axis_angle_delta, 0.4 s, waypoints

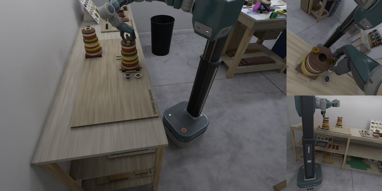R 470 -257 1099, 0 -1 -100, -94 33 0, 17, tips 15 31 124, 24 63 125, 6 62 125, -10 40 64, -22 39 57. Base. Camera 891 630 1584, -36 -60 -71, -85 52 -1

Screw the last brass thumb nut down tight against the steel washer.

position: -0.1 -0.2 0.0; rotation: 0.01 -0.01 -1.00 50.8; gripper: 0.2; thumb: 0.2 1.1 -0.4; index: -0.1 -0.9 -0.3; middle: 0.0 -0.9 -0.3; ring: 0.0 0.0 -0.4; little: 0.1 0.0 -0.3
base: 0.1 -0.1 0.0
